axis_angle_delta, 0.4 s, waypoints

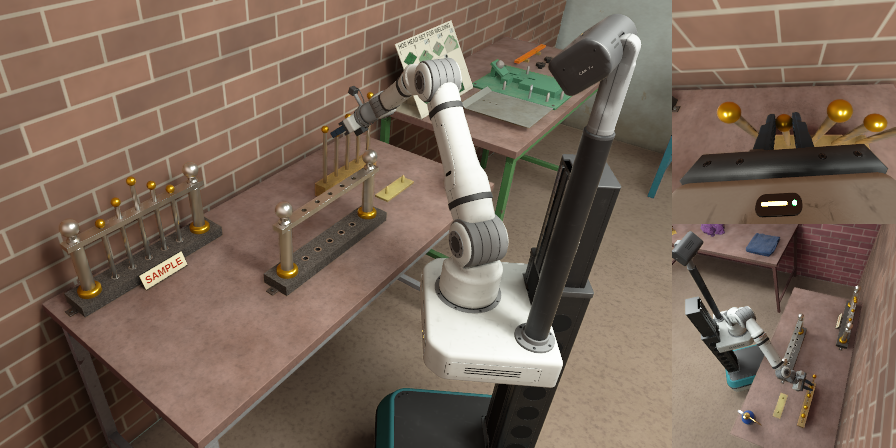R 449 -632 1007, 66 -39 -64, -50 -86 0, 23. Base. Camera 307 1081 1864, 7 -81 -58, -100 -9 1

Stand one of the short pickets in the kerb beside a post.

position: 0.0 0.1 16.4; rotation: -0.01 0.00 1.00 6.1; gripper: 0.0
base: 0.0 0.0 0.0
